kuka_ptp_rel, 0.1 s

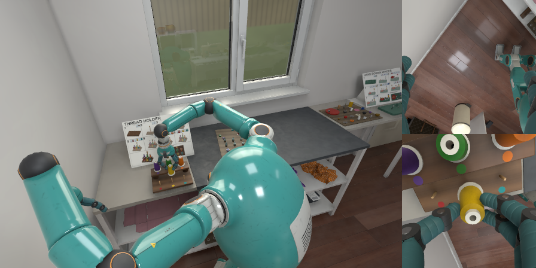R joints 117 39 -85 93 103 -83 -142, 465 0 137, -2 -2 -100, -76 -65 3, 21, tips 0 -17 145, 12 20 146, -12 20 147. L joints 68 129 -29 101 -55 105 -79, 315 484 359, 0 0 -100, 0 -100 0, 126, tips 0 75 145, 12 -74 147, -12 -74 147. Torso joints 431. Base. Camera -195 528 892, 52 -65 -56, -80 -60 -6

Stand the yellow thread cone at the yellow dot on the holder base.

R: PTP_REL {A1 -0.61, A2 -0.31, A3 -0.19, A4 -0.08, A5 -0.57, A6 0.44, A7 -0.23}
R: GRIP(6.0)
